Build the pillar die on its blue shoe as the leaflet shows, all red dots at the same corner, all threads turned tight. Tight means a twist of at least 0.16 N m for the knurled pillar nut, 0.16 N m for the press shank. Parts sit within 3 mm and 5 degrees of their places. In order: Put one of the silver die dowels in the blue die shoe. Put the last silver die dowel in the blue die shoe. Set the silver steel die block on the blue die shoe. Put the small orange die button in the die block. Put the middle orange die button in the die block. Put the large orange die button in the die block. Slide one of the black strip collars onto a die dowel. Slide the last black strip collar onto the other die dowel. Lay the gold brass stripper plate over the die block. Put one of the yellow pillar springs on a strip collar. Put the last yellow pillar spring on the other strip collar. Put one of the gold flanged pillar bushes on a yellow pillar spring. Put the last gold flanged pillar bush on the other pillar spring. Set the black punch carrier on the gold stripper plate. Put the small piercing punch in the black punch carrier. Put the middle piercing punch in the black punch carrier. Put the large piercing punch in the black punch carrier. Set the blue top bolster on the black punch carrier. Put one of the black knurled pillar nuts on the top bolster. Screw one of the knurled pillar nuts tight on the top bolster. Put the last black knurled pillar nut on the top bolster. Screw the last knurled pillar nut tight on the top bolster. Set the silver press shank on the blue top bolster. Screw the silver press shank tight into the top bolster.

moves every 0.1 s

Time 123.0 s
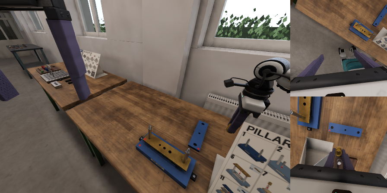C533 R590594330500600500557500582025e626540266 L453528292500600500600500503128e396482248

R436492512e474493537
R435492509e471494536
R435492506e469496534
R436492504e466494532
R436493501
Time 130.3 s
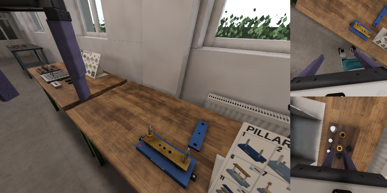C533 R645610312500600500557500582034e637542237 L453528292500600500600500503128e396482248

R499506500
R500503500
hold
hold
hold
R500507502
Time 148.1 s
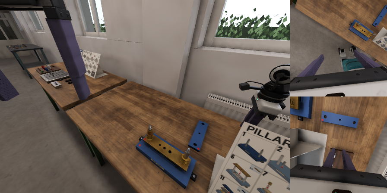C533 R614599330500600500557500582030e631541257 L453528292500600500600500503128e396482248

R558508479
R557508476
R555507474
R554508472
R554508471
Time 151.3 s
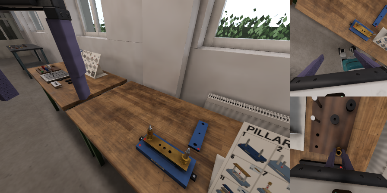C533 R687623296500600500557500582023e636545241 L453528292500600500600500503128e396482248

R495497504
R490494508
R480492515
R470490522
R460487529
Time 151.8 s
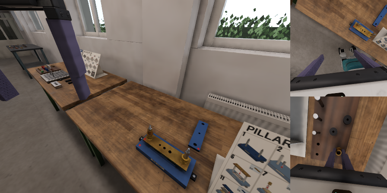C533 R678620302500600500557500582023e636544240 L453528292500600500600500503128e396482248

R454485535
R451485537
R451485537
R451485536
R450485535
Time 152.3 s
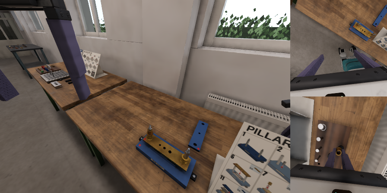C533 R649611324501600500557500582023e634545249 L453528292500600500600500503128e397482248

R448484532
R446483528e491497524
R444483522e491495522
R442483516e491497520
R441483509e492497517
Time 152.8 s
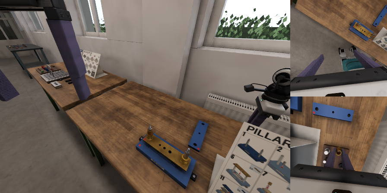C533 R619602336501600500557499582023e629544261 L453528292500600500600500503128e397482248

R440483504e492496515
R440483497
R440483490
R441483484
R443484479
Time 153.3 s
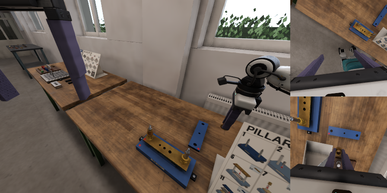C533 R586592331501600501557499582023e625542268 L453528292500600500600500503128e397482248

R445485475
R445485472
R446485470e489493515
R446485471e486485517
R447486471e483482519
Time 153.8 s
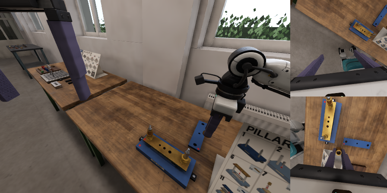C533 R557584316501600501557499582023e619537276 L453528292500600500600500503128e396482248

R450489473e479485521
R458494477e480491519
R468501482e485496514
R481508490
R491512496
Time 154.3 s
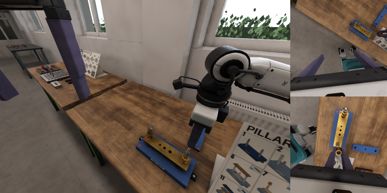C533 R540584306501600500557499582023e610533285 L453528292500600500600500503128e397482248

R497512499
R499508500
R500504500
R500503500
hold
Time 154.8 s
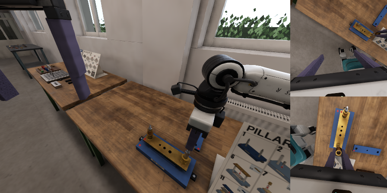C533 R539588306500600500557500582023e610535285 L453528292500600500600500503128e397482248

hold
hold
R500506499
R499513498
R500516498
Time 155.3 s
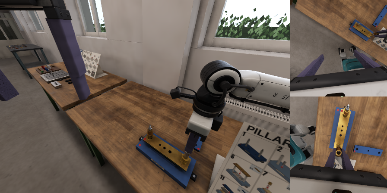C533 R539591305500600500557500582023e610536285 L453528292500600500600500503128e397482248

R500515499
R500514500
R500514500
R500518500
R500522500
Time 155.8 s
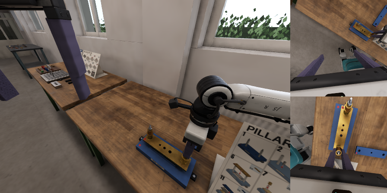C533 R539601305500600500557500582023e611541285 L453528292500600500600500503128e397482248

R500518500
R500510500
R500504500
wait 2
R500500500500500500510
R500500500500500500508
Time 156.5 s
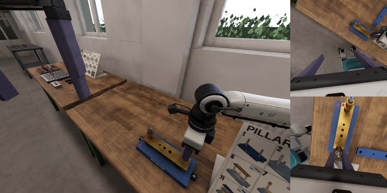C533 R539605305500600500557500582023e611543284 L453528292500600500600500503128e397482248

hold
hold
R500499500
R500490500
R500479500
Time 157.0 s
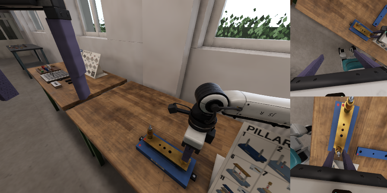C533 R539603305500600500557500582031e611543284 L453528292500600500600500503128e396482248

R500465500
R502455501
R507455504500502500500
R513462507500503500503e504480494
R523474512499505500500e512479486
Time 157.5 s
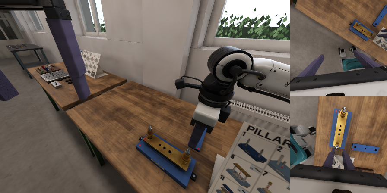C533 R541584306500600501559500581031e611533283 L453528292500600500600500503128e397482248

R531485517499507500505e515486483
R541497523500509500500
R549506527500511500507
R554511529500512500500
R556513528500513499510
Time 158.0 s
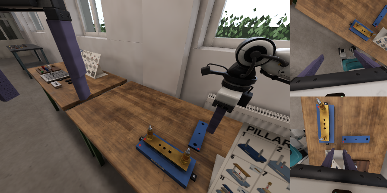C533 R565581320499600500573501569038e621533273 L453528292500600500600500503128e396482248

R559514523501514499500
R561515517501515499503
R562515508501516499500
R562516499500516499504
R561516491500517499500
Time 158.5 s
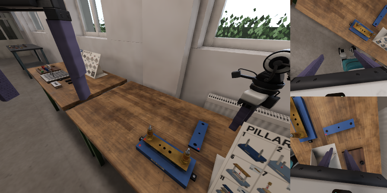C533 R598589327499600500589501545048e629538260 L453528292500600500600500503128e396482248

R559517484500517499503
R558516478501517499500
R556516474501517500503
R554516470500516500500
R553516468500516499504
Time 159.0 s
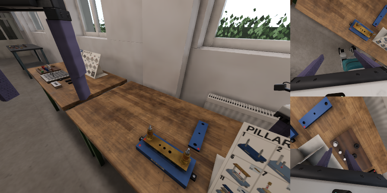C533 R630598315499600500599501515054e636541240 L453528292500600500600500503128e396482248

R551515465500516499500
R550515463500516500503
R550515462500516500500e502502469
R550515462500516499503e500504473 Le501501500
R549515462499515499500
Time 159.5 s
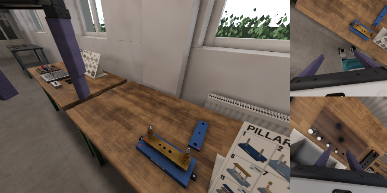C533 R655605297499600500599501487064e638541222 L453527292500600500600500503128e397482248

R549515463500515500503
R549516462500516500500
R550515462500516499503
R549515463500515499500
R546514465500515499500
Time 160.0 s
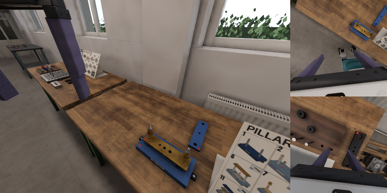C533 R682613276499600500591501458070e637541216 L453528292500600500600500503128e397482248

R539512471499513499500
R530510478499510499500
R518510487500505499500
R509510494500502499500
R504509499
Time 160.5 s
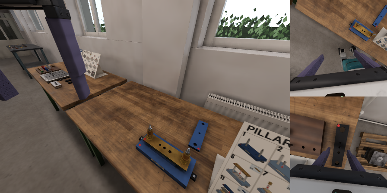C533 R699620263499600500582501443070e637541222 L453528292500600500600500503128e397482248

R501507500
R500504500
R500501500
hold
hold
R501510501
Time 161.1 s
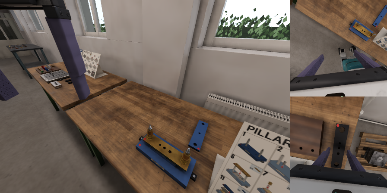C533 R699622263500600500582500443070e638542222 L453528292500600500600500503128e397482248

R502519502
R502522501
R501518500500500500460
R500510500500500499460
R500503500500500499460
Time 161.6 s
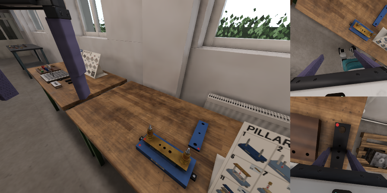C533 R699631264500600500582500443070e638543227 L453528292500600500600500503128e397482248

hold
R500500500500500501460
R500500500500500501490
R500498500500500500490
R500490500500500500490
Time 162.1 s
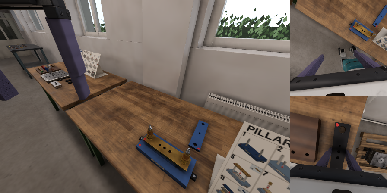C533 R699631264500600499582499443056e638543226 L453528292500600500600500503128e397482248

R500478500
R499460501501500500500
R498444501e500499486 Le500499500
R497440503
R493444507501499500500
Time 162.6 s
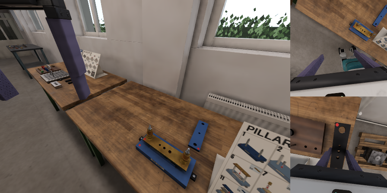C533 R699611264500600500582500443056e637542221 L453528292500600500600500503128e396482248

R486454514500496500500
R479464522501494500500
R470475532501491500500
R463483540500489500500
R458489545500487500500
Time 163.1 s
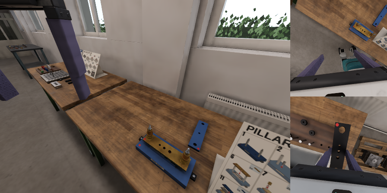C533 R686595277500600500589499454056e637541222 L453528292500600500600500503128e396482248

R455491547500487501500
R455492547501487501500
R455492547501487500500
R455492546501487500500
R455492547500486500500
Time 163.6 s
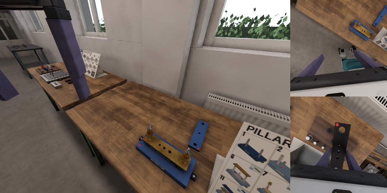C533 R662593303500600500597500477056e637540233 L453528292500600500600500503128e396482248

R455492546500487500500
R455492547501487500500e491495538
R456492546501487500500e488492539
R456491546501487500500
R455491545501487500500
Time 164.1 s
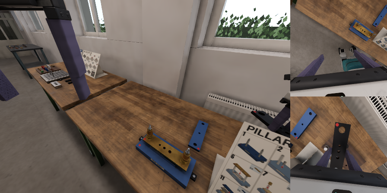C533 R638591328500600500600500502056e631538255 L453528292500600500600500503128e396482248

R453491545500486500500
R451492542500486500500
R449492538501486500500
R446491532501486500500
R443491527501486500500
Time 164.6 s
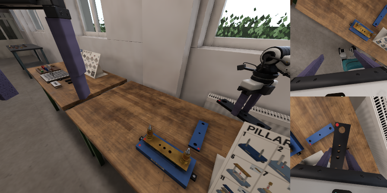C533 R611589350500600499596500528056e618536277 L453528292500600500600500503128e396482248

R439491519501485500500
R438491511501486500500
R437491500500486500500
R437492491500487500500
R439492482500488501500
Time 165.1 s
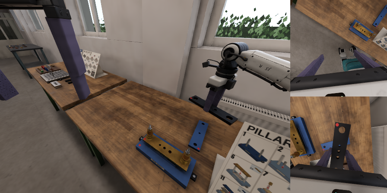C533 R577587354501600500585499552056e607535287 L453528292500600500600500503128e397482248

R441492474500489501500
R444493468500490500500
R446493465500490500500
R447493463500490501500e491496506
R448493463499491501500e487494508
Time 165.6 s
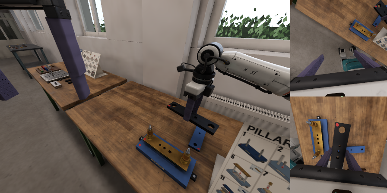C533 R547585337500600501573499568056e603535290 L453528292500600500600500503128e397482248

R449494464499491500500e482496511
R451496466500492500500e479497512
R459501471500493501500e482500510
R470505479499495501500e485503508
R484510489499497500500e491505505
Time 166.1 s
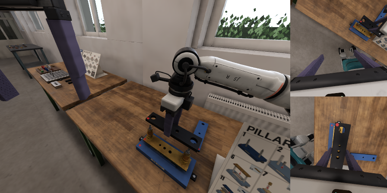C533 R525586321500600500564500577056e593535296 L453528292500600500600500503128e397482248

R493514496e497506502
R498516499e501506500
R500515499e503506499
R501510500
R501505500500500500500
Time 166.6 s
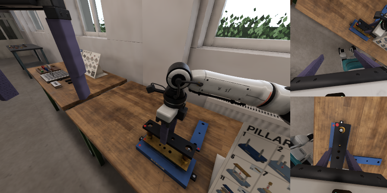C533 R522596319500600500562500578056e592539296 L453528292500600500600500503128e397482248

R500500500
R500499500
hold
hold
hold
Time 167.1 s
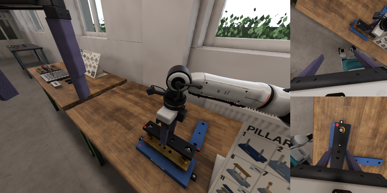C533 R522598319500600500562500578056e593540296 L453528292500600500600500503128e397482248

R499497497504500497500
R498498496508500494500
R497499496509500493500
R498500497508500494500
R499501498504500496500
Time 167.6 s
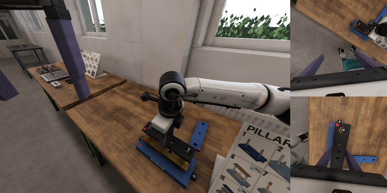C533 R521599318509599512562485577056e589538297 L453528292500600500600500503128e397482248

R500500499
R500499500
R500498500
R501496501501500500500
R501496500
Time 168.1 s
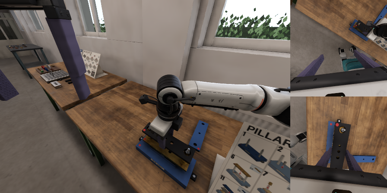C533 R521600318510599513562483577056e588538298 L453528292500600500600500503128e397482248

R501496500
R500496500
hold
R501496500
R501496500
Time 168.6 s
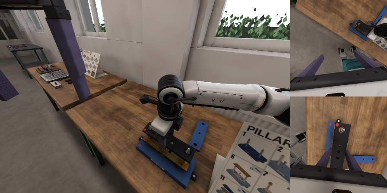C533 R522600319510599513562483577056e589538297 L453528292500600500600500503128e397482248

R500496501
hold
R501496501501500499500
R501498501
R501499501500500500500
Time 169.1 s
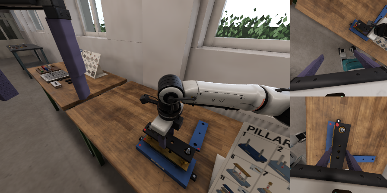C533 R522600319510599513561483577056e589538298 L453528292500600500600500503128e397482248

R501499500497500503500
R500499499494500505500
R499499499492500506500
R499498499492500507500
hold
